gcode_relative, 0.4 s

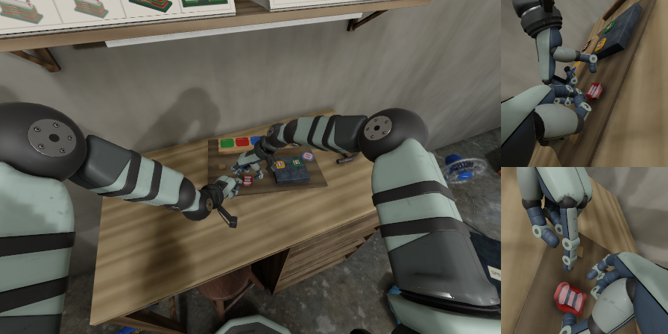R 579 -62 37, -13 -1 -99, 41 91 -6, 34, tips 13 7 93, 12 72 94, 5 36 62, -8 33 55. L 514 -2 36, 24 -11 -96, -83 49 -26, 0, tips 27 -65 79, 24 -93 102, 5 -34 54, -8 -32 49. Base. Head -8 48. Camera 133 -11 590, 66 -9 -75, -14 -99 0

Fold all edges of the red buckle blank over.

T1 G91 G1 X0.2 Y0.0 Z0.1 A0.0 B-1.0 C-22.4 S35.7
T2 G91 G1 X21.1 Y12.0 Z-2.2 A0.2 B0.1 C-19.2 S0.0
